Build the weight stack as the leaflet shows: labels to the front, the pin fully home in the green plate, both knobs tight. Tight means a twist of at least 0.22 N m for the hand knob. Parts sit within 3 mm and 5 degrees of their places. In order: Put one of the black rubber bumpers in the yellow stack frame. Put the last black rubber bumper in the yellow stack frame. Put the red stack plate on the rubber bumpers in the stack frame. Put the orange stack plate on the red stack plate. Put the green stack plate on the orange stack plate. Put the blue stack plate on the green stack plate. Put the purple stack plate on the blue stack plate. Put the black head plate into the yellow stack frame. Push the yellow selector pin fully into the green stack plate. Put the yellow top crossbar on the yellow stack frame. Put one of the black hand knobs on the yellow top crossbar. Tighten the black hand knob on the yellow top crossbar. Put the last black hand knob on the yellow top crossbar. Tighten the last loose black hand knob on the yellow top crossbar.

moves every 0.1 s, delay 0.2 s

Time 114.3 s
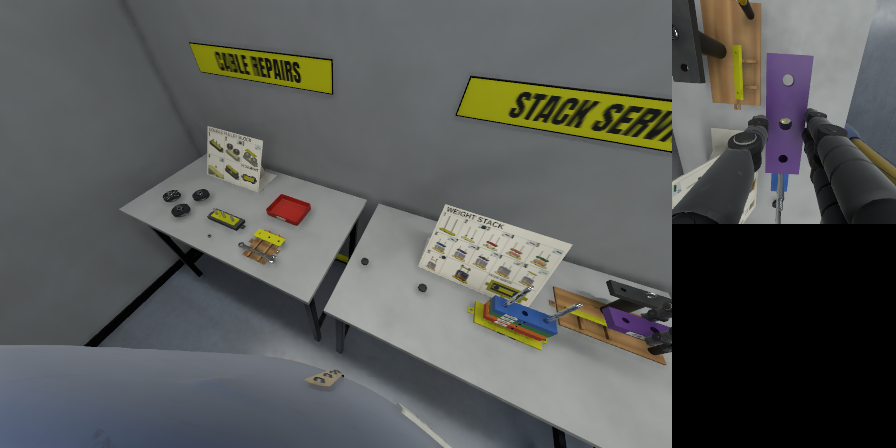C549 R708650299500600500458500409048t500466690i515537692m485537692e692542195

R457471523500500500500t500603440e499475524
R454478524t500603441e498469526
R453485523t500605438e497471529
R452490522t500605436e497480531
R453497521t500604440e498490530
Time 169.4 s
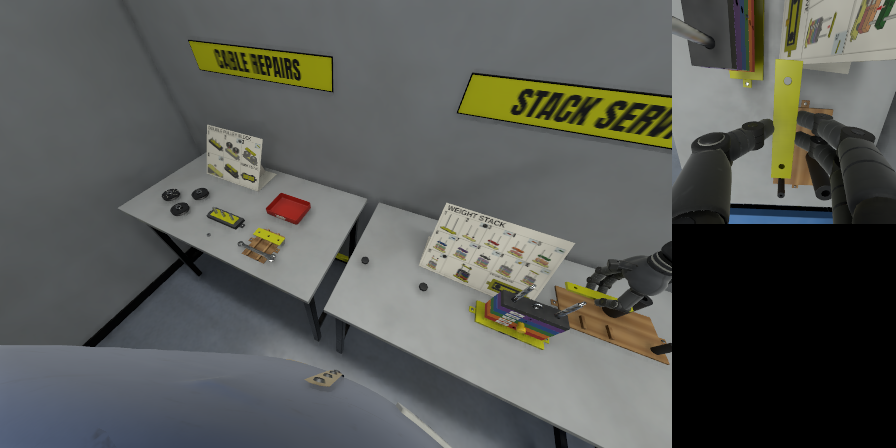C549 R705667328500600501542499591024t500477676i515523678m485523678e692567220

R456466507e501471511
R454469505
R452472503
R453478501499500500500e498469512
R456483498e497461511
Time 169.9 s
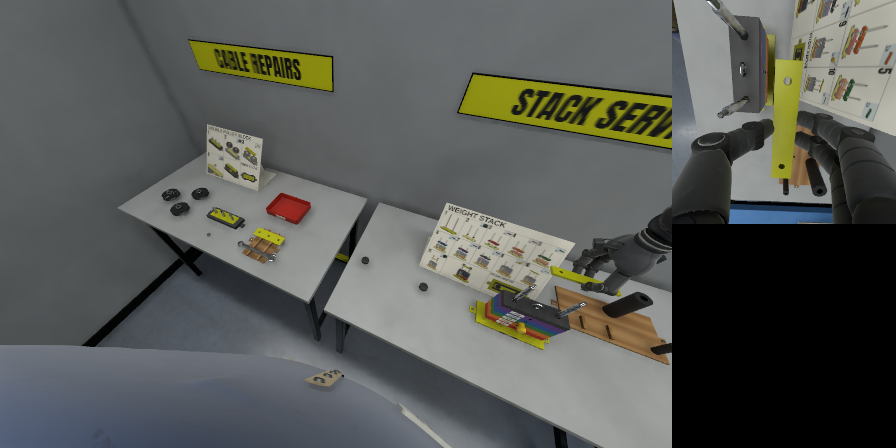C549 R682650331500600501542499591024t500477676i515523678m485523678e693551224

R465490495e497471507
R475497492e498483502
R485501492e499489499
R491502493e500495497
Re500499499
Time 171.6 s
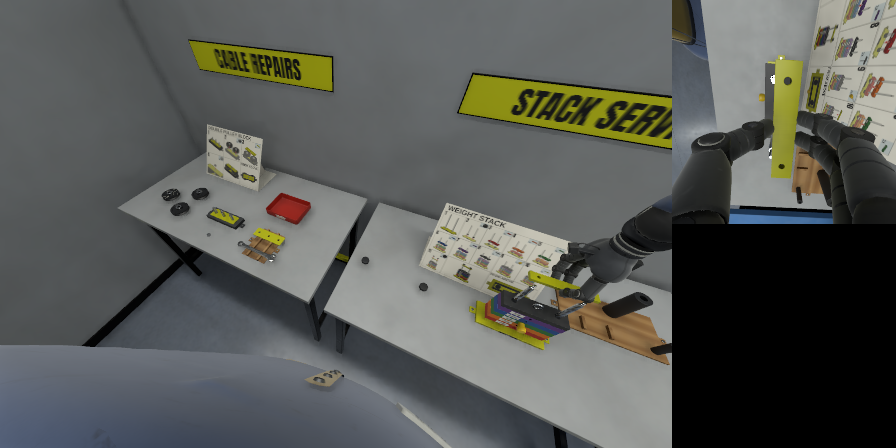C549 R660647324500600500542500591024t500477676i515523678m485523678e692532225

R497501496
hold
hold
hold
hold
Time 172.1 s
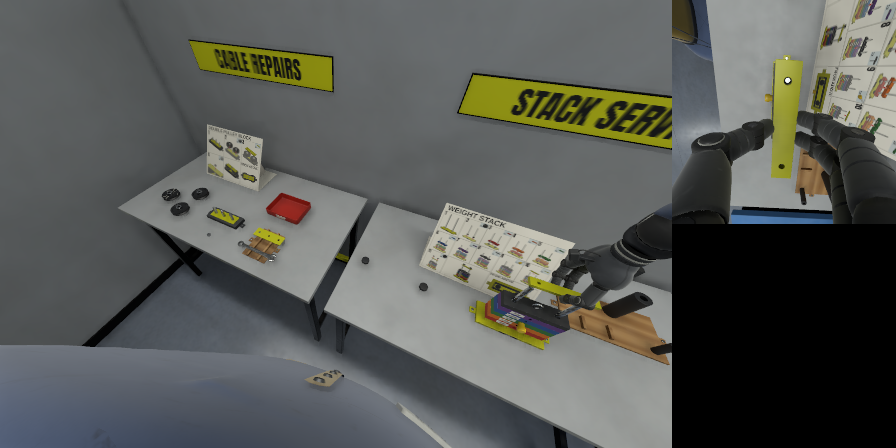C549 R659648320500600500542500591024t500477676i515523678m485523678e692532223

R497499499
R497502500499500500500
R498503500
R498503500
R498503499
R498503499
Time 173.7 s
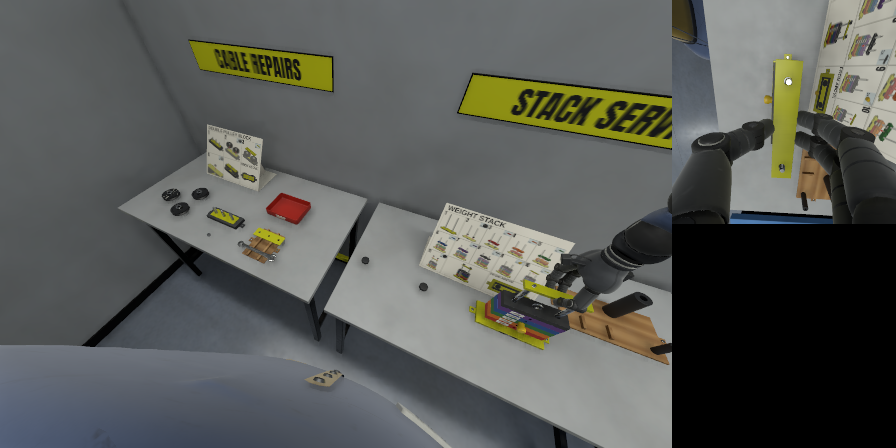C549 R659654320500600499542501591024t500477676i515524678m485523678e692534225

hold
R498498500t500512496i500489497m500489497
R498496500t500503499i500497499m500497499
R498489499t500499500i500501500m500501500
R498480500t500498500i500502500m500502500
R495468501500499499500t500497500i500503500m500503500
R491462503500497499500t500492500i500508500m500508500e498484499
R483466507500493500500t500486500i500512500m500513500e495474508
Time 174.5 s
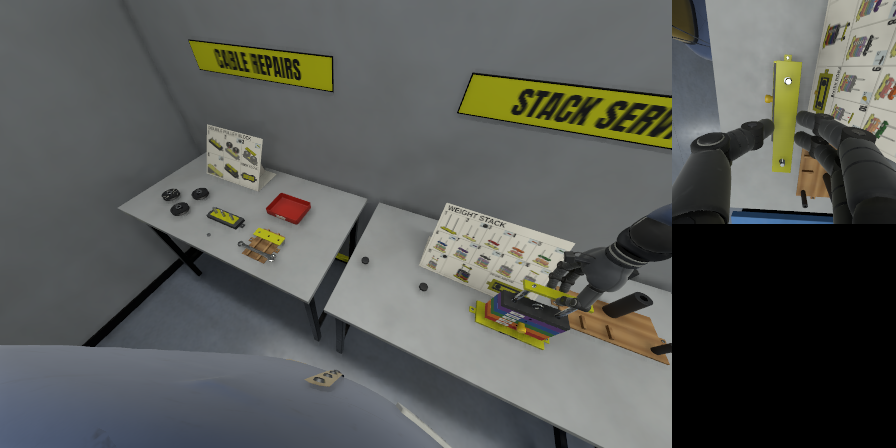C549 R659649320500600499542501591027t500476676i515525678m485525678e692533223

R475475512499488500500i500510500e493473520
R466486518499483500500e493482529
R460496522500479500500i500503500e492491536
R456506523500476500500e491495541
R455514522500475500500e489499545
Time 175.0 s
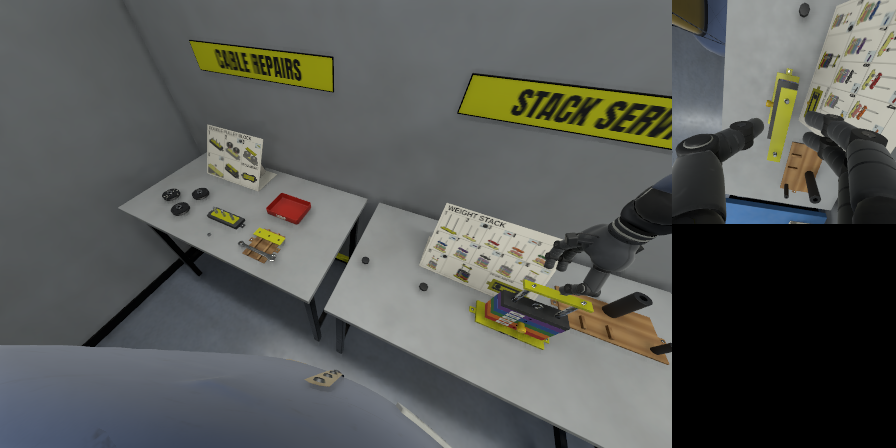C549 R648635326501600500525500597054t500461676i515537678m485538678e689521232

R457521521500475500500e489506545
R460525520500475500500e489510543
R461529519500474501500e488513542
R464532518501475501500e487514539
R467534516501476500500
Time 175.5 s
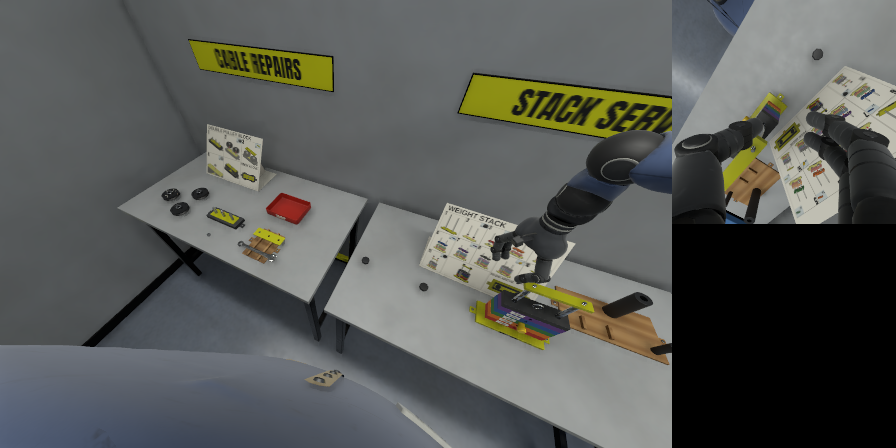C549 R625644338502600499477501597056t500460676i515538678m485539678e682520258

R470535515501476500500e489526533
R472537514501475501500e490531529
R473540513500475501500
R474542512500474500500
R475544512501473500500
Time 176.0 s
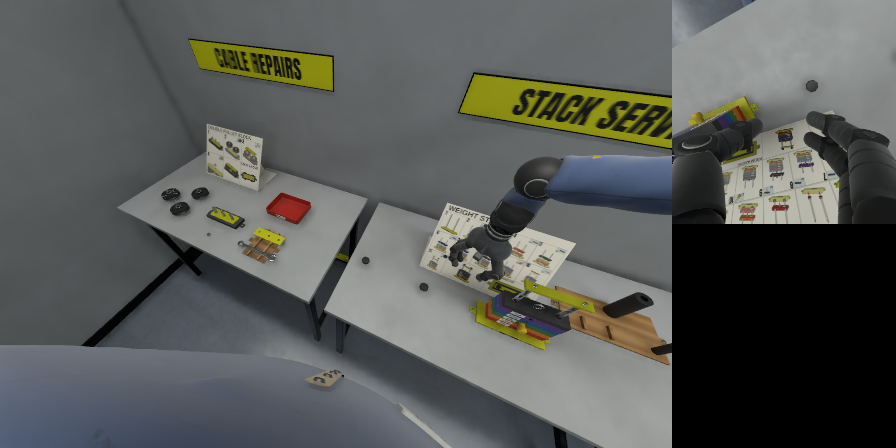C549 R607664347502600500434501575056t500460676i515538678m485539678e674530279

R477545510501474501500e485526526
R479545508501475501500
R482540506501478501500
R487536503501483501500
R492526502501490500500
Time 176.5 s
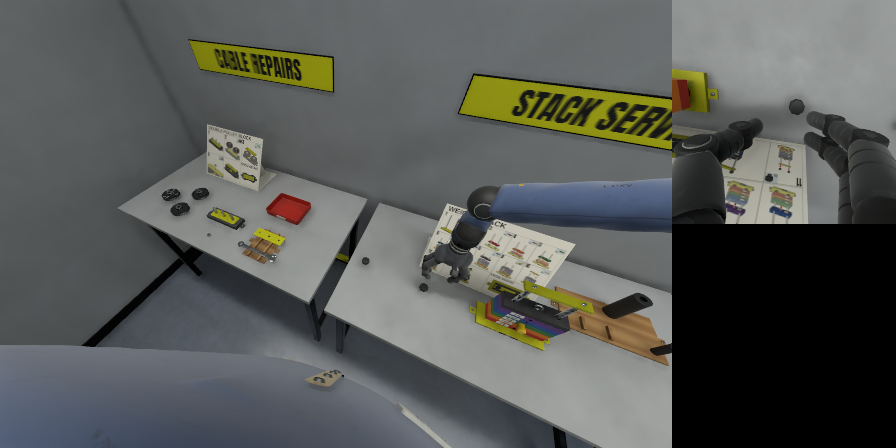C549 R594690353501600500406501533056t500460676i515538678m485539678e664546297

R496517500501495500500e496510505
R497509500e498505502
Re501503499
hold
hold
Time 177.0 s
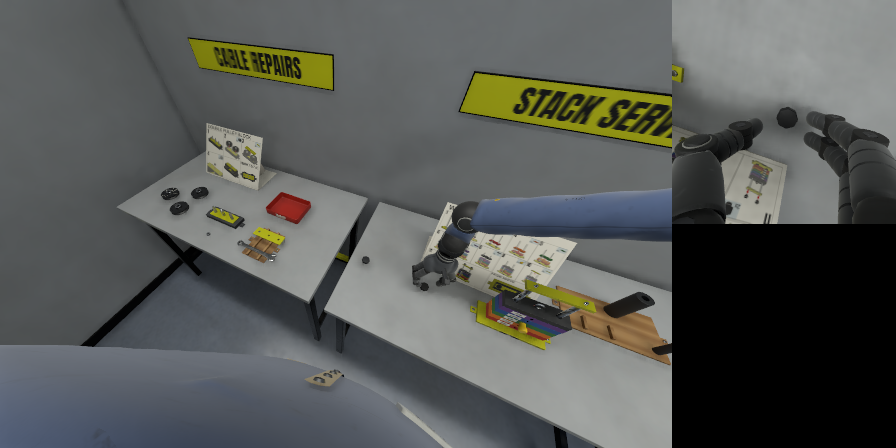C549 R590703354500600500401500515056t500460676i515538678m485539678e660553302

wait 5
R499499499
hold
hold
R498505499t500502500i500497500m500497500
R497511499t500510500i500489500m500489500
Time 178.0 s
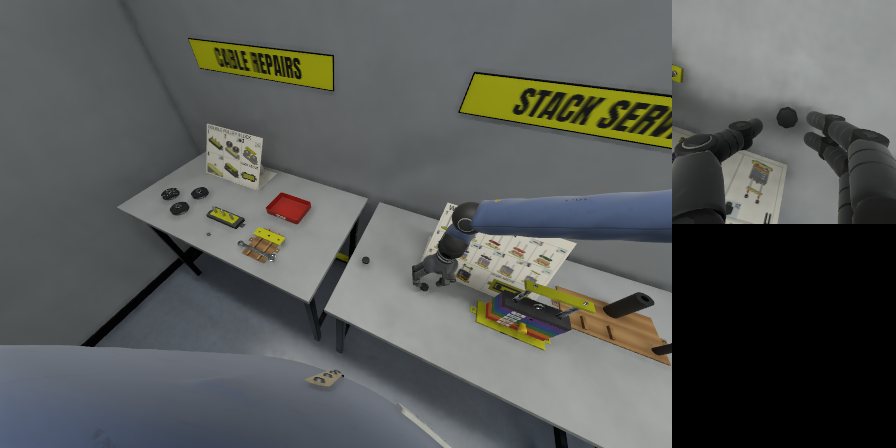C549 R590703354500600500401500516056t500460676i515538678m485539678e660553302

R497516499t500512500i500488500m500488500e501524497
R498517499t500512500i500488500m500487500e503531493
R499515498500500500500t500508500m500493500e502522495
R499510499t500505499i500496499m500495499e500514498
Rt500502500i500497500m500496500
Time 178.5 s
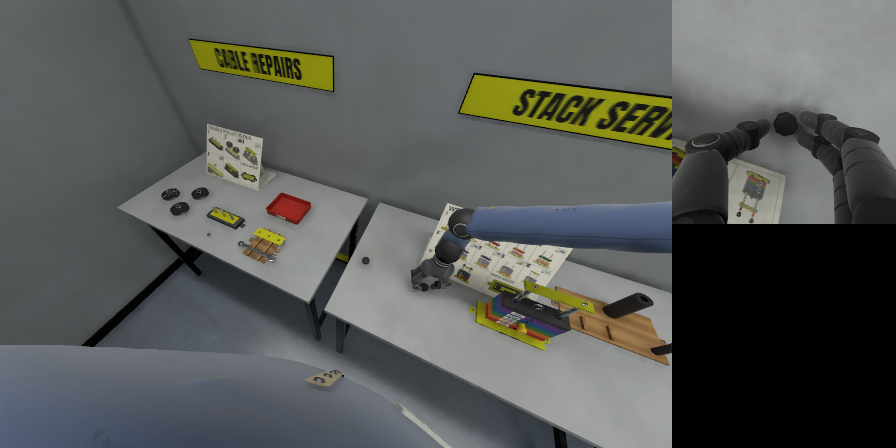C549 R590711354500600500401500516033t500472676i515527678m485527678e660562301

Rt500504499i500497499m500496499
Rt500512496i500491497m500491497
Rt500519492i500486495m500485494
R499499500t500519492i500485495m500485494
Rt500519493m500484495
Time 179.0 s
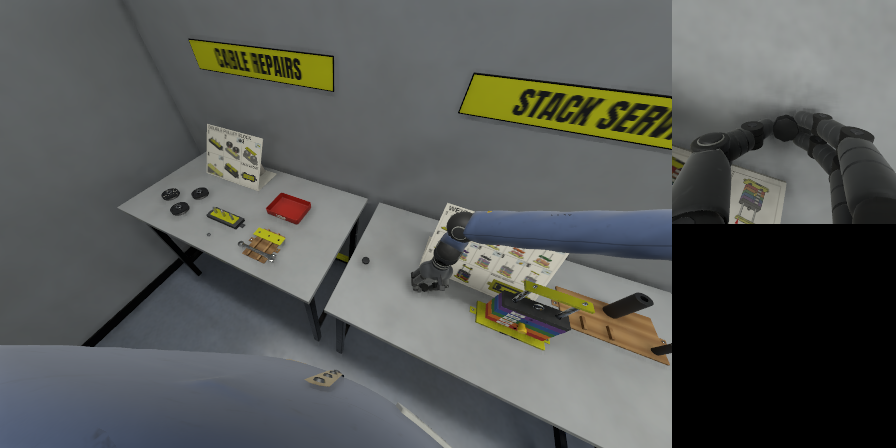C549 R590713354500600500401500516024t500476676i515522678m485523678e660565301

hold
hold
R499490499t500518493
R499481499500498500500
R500475498500492500500
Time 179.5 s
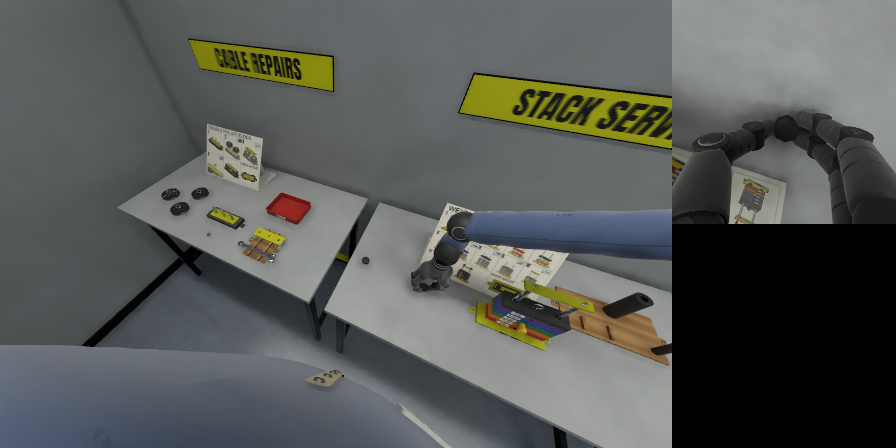C549 R590713354500600500401500516022t500477676i515522677m485522678e660565301

R502472495499486500500
R503469493499478500500e505472498
R503468492500472500500e504469496
R503467492500470500500e504470494
R503467492499470500500
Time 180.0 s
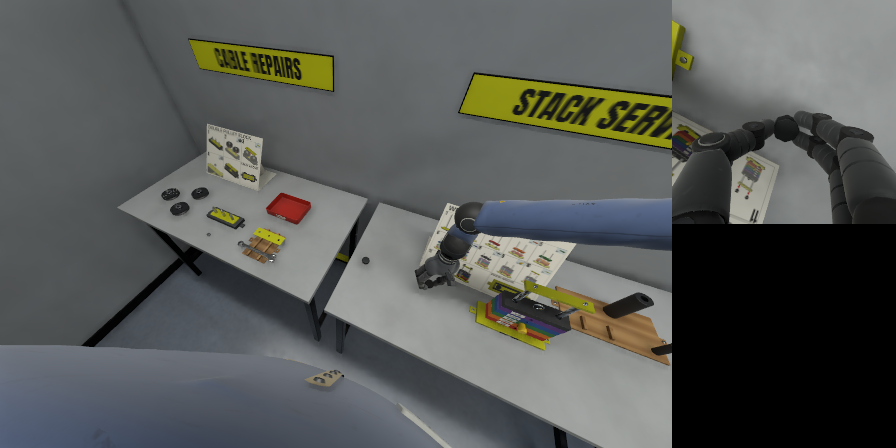C549 R591699352500600500400500494022t500477676i515522677m485522678e663554298

R503468490499471500500
R503466491499470500500
R503466491499470500500e502469491
R503466492499471500500
R503466492500471500500e509482483
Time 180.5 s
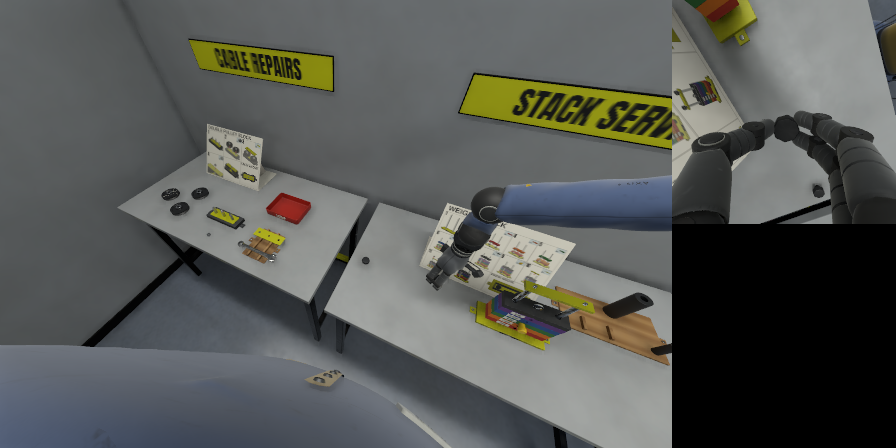C549 R593682348500600500420500440022t500477676i515522677m485522678e666537294

R504467491500470500500e513492479
R507468491499470500500e509486481
R508468491499470499500e507480482
R508468491499470500500e506478481
R510470492499470500500e506478480
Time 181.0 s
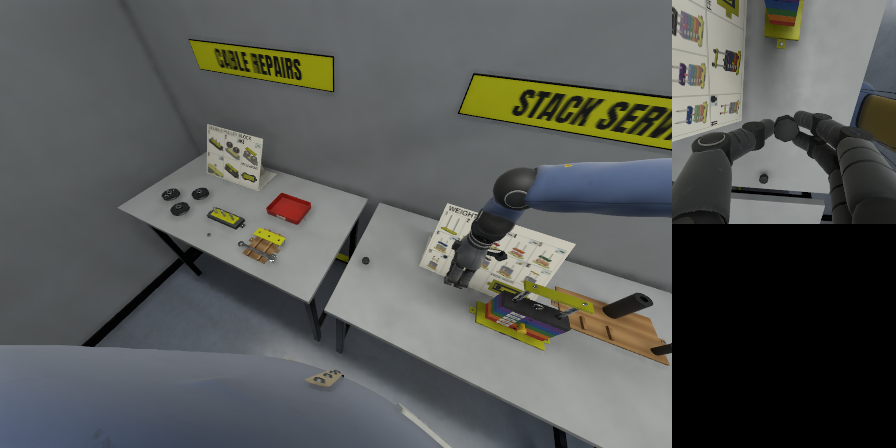C549 R597664343500600500467501406022t500477676i515522677m485522678e670525285

R511472491499470500500e506480479
R513473491500471500500e507482476
R516475491500471500500e508484474
R518478490499470500500e508485474
R520480490499470500500
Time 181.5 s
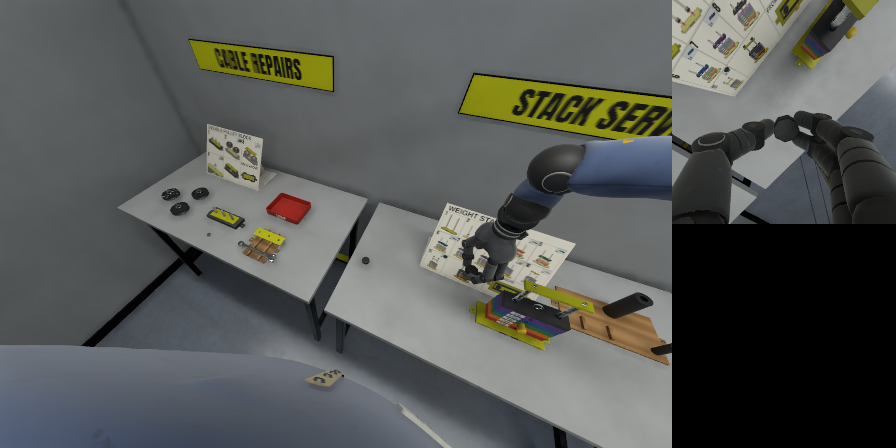C549 R604648338500600501524501403022t500477676i515522677m485522678e674512273

R521481491500470499500
R523484491500470499500
R525487491499470500500
R528490491499470500500t500517494i500487496
R530493490500470500500e513513470
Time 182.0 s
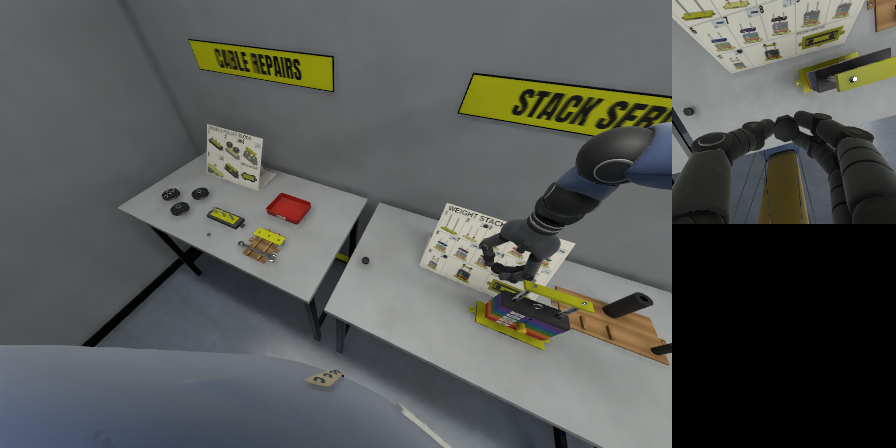C549 R616638333501600501574500433022t500477676i515522677m485522678e678506258

R532496490500470500500e514516469
R534500490500471499500
R532505492500474499500
R528509493499477499500t500516494m500486495
R521511495499483499500i500488496
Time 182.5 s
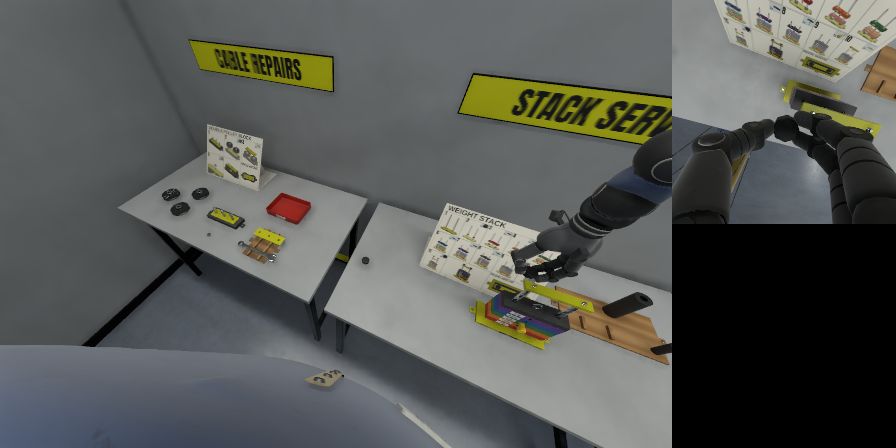C549 R634636329500600501599500484022t500477676i515522678m485522678e684510241

R512512497500490500500
R504513498
R500511498
R498505499
hold
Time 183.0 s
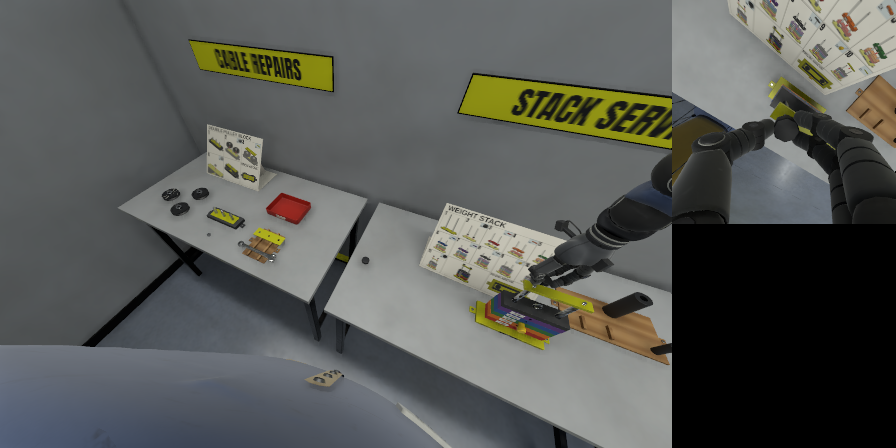C549 R645643327500600500599500512022t500477676i515522678m485522678e687514236

hold
hold
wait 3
R498500500
R498502500
R499504500
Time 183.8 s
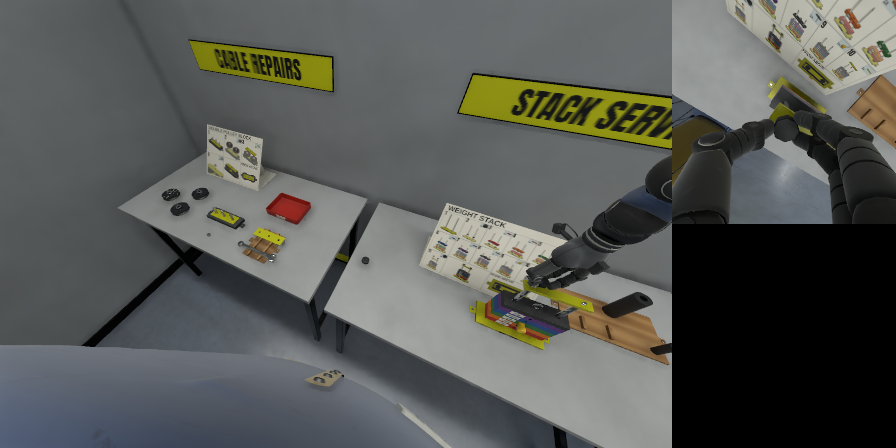C549 R645644326500600500599500511022t500477676i515522678m485522678e687515237

R499504500
R498504500e502509500
R498504499e504513497
R498503499e504514497
R498498499e500499499
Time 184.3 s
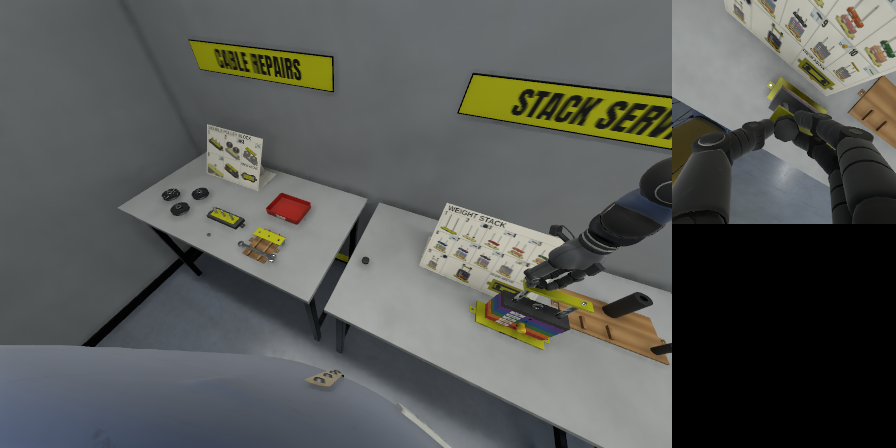C549 R645647327500600500599500511022t500477676i515522678m485522678e687517238

hold
hold
hold
hold
hold
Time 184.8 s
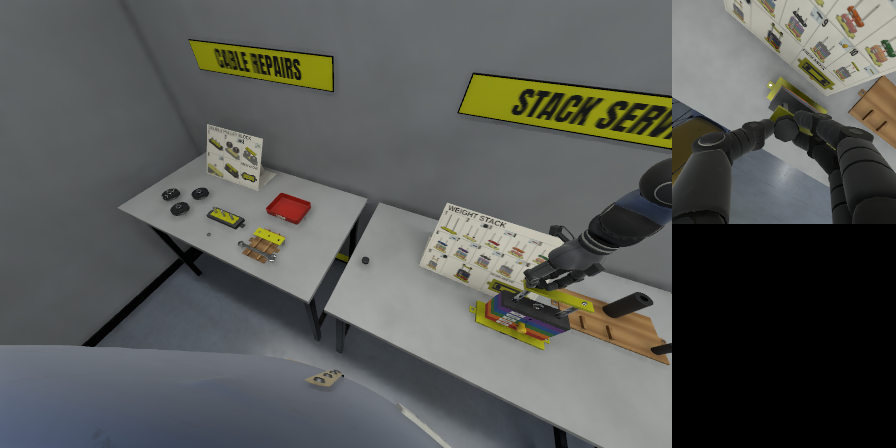C549 R645647327500600500599500511022t500477676i515522678m485522678e687517237

R498498500500516499500t500518493i500487495m500485494
R498498500500533499500i500486496m500484494
R498499500500542500500e502507498
R498499500501546500500i500486495
R498498500501546500500e502507497
R499498500500546500500
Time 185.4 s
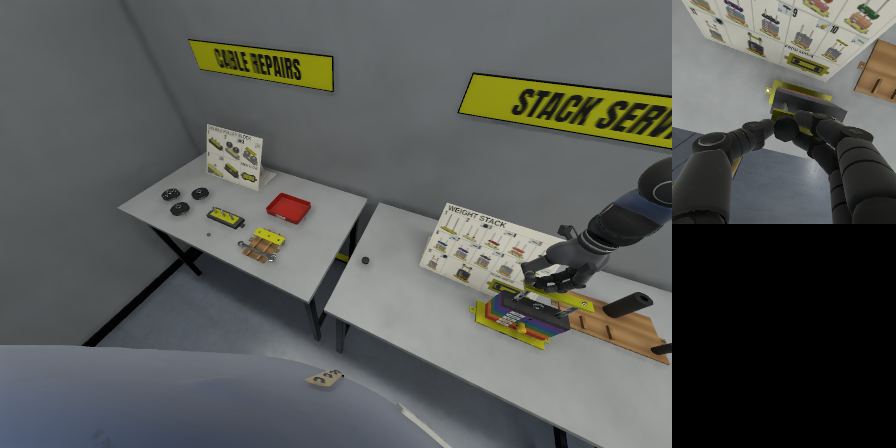C549 R645647327500600500595500469022t500477676i515522678m485522678e688519237

R499499500500547500500
R499499500500547500500e502507498
R499498500500547500500
R499499500500547500500
R499499499500547500500e501505498
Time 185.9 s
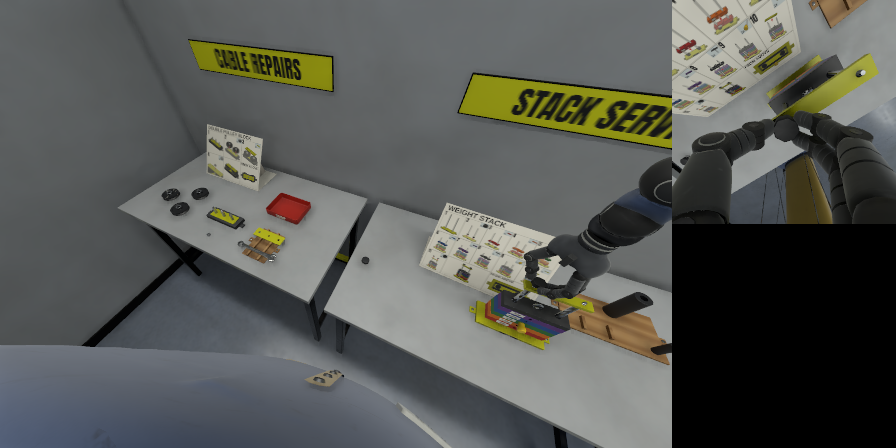C549 R645647327500600500535500406022t500477676i515522678m485522678e689522237

R498499499500547499500
R498498499500547499500
R498499499500547500500
R498499499500546500500e502506497
R498498499501546500500
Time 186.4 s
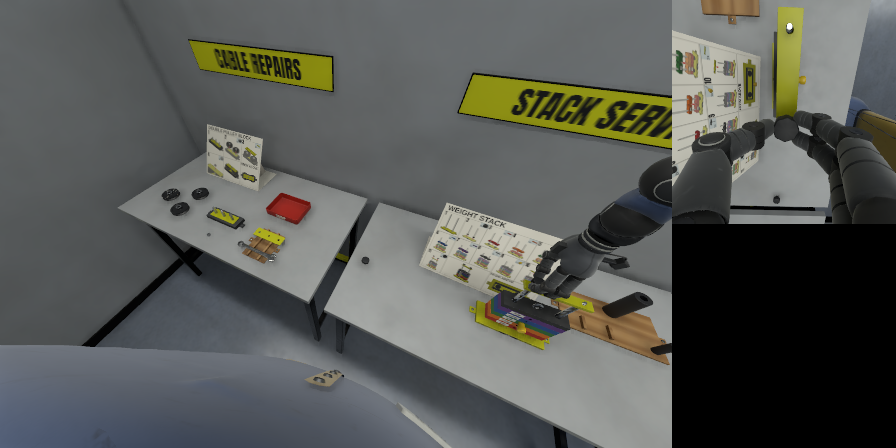C549 R646647327501600500447500415022t500477676i515521678m485522678e689525236

R498498499500547500500e501506498
R498499499500547500500
R498499499500547500500
R498498499500547500500e501505498
R498498499500547500500
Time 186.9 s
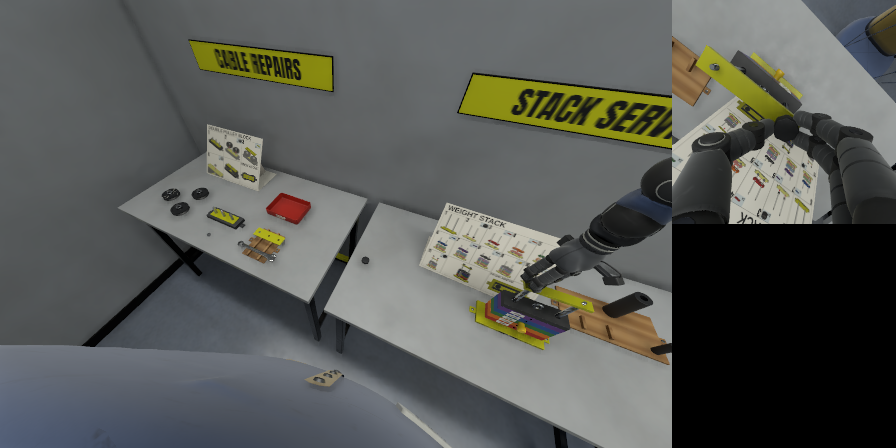C549 R646647327500600500401500489022t500477676i515521677m485522678e690528235

R497499499500546500500
R497498499500546499500e502506497
R497498499500547499500
R497497499501547500500e501505496
R497497499501547500500
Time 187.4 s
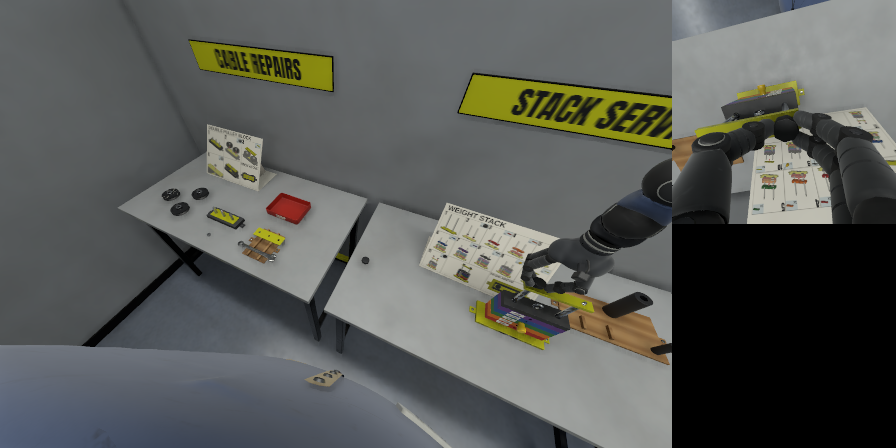C549 R646647326500600500430500572022t500477676i515521677m485522678e691531234

R497496499500547500500e501504498
R497496500500546500500e501502498
R497495500500547500500e501502497
R497495500500539500500
R497495500500522500500
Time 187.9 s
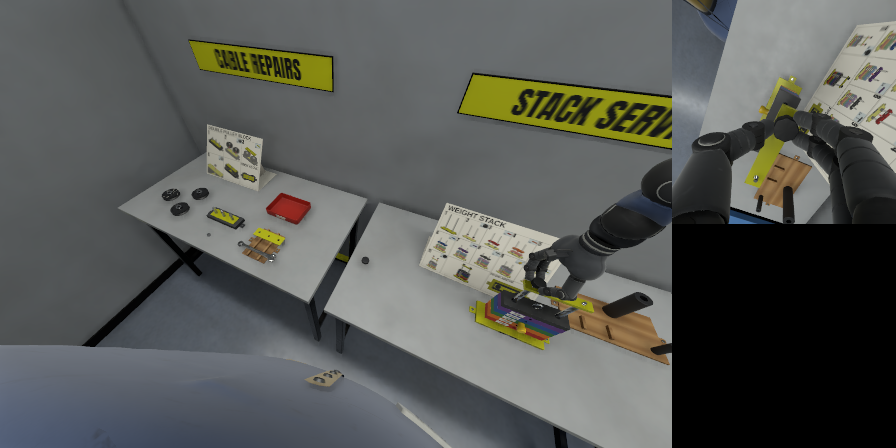C549 R645647326500600500514500599022t500477676i515521677m485522678e691532234

R498495499500511500500
R498495499501507500500
R498495499500506499500
R498495499500507499500
R498495500500507500500
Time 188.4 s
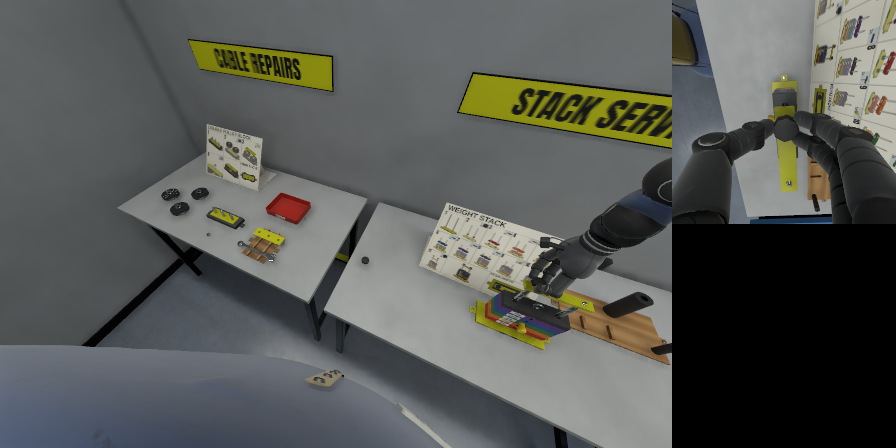C549 R645647326500600501554500584022t500477676i515521678m485522678e691533233

R498495500500507500500
R498495499500507500500
R498495499500507500500
R498495500500507500500
R498495500500507500500
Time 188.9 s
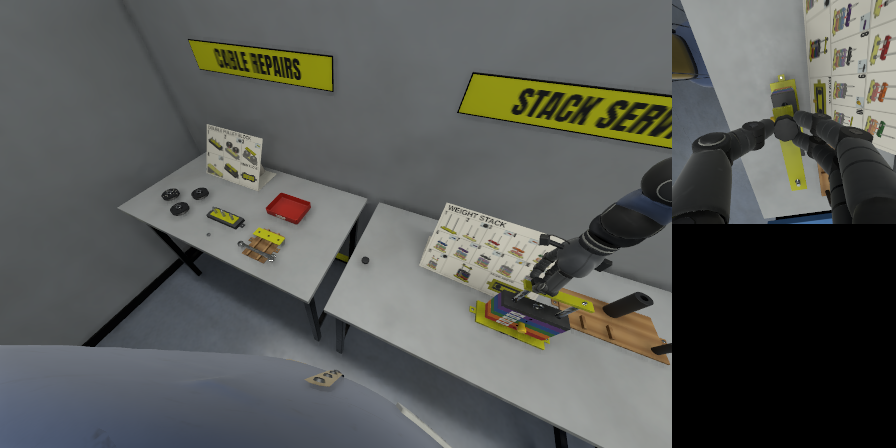C549 R645647326500600500565500576022t500477676i515522678m485522678e691534233

R498495499500506500500
R497496500500506500500e501508499
R497496501500505500500e503523497
R498495500501505500500e504532492
R499496499e502525493
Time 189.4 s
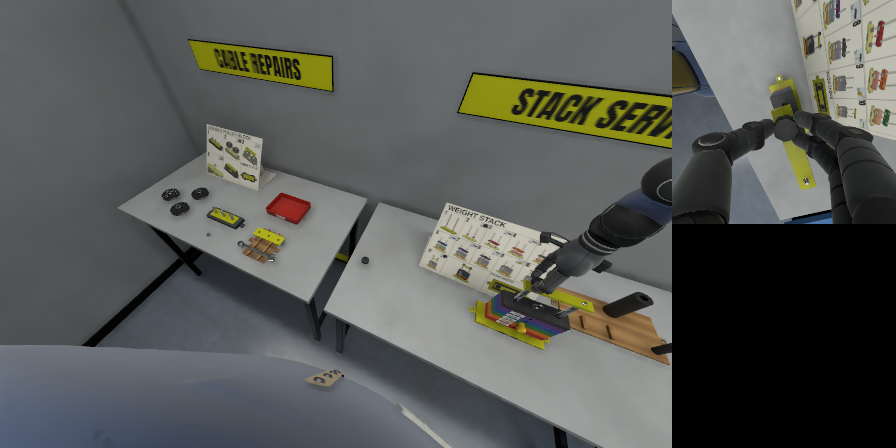C549 R645647326500600500574500567022t500477676i515522678m485522678e691536233

Re501510496
hold
hold
R499498499
hold
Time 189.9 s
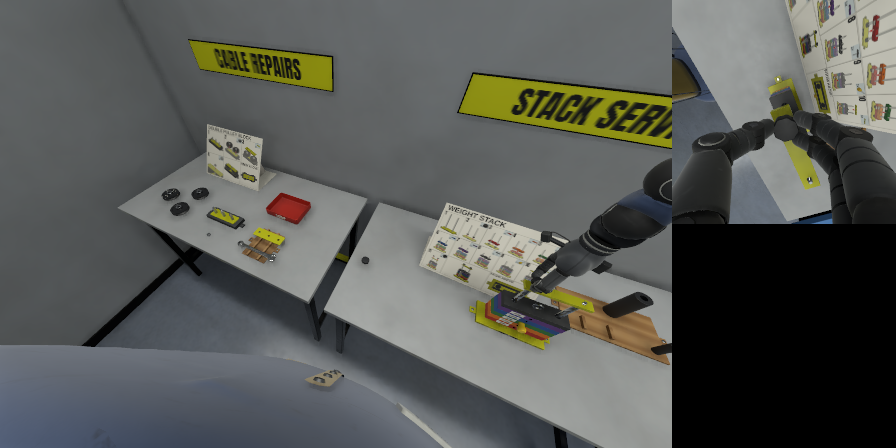C549 R645647326500600501577499564022t500477676i515521678m485522678e692545232

hold
hold
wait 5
R499497500500498500500t500510497i500493498m500492498
R499496500500494500500t500501500i500499500m500499500e499490500
R499496499500483500500t500499500i500502500m500502500e498477501
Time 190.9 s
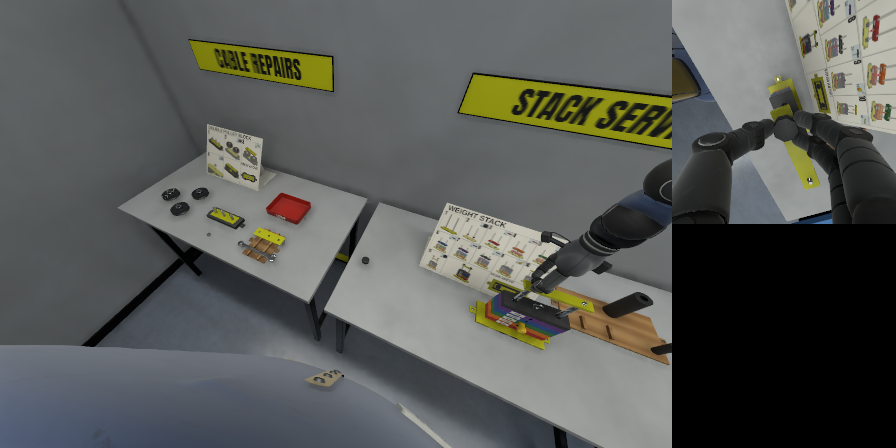C549 R645647326500600501577500564022t500477676i515521678m485521678e693545232

R499496499500472500500t500498500i500503500m500503500e497470502
R499497499500467500500t500497499i500504499m500504499e497474502
R499498499500466500500t500496500i500504500m500505500
R500498499500465500500t500496500e499497500
R500499499500462500500
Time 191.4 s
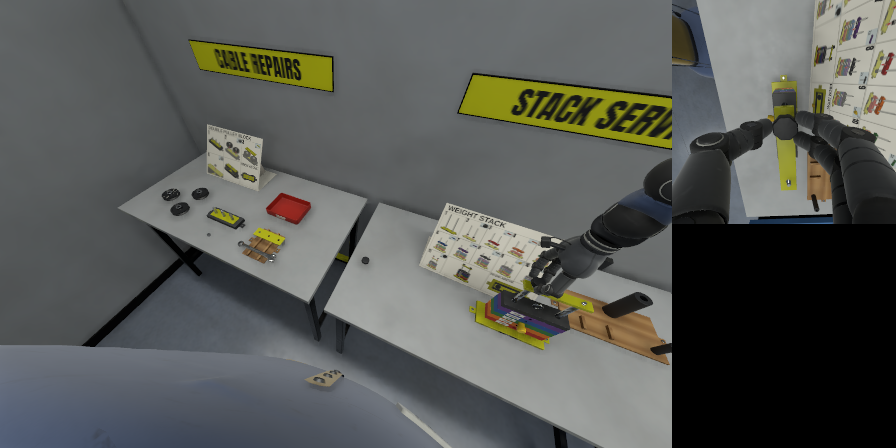C549 R645647326500600500547500588028t500474677i515525678m485525678e691534233

R499499500500457500500e500496499
R499499500500455500500i500501500
R499498500500455500500
R499498500500455500500e500497499
R499499500501455500500
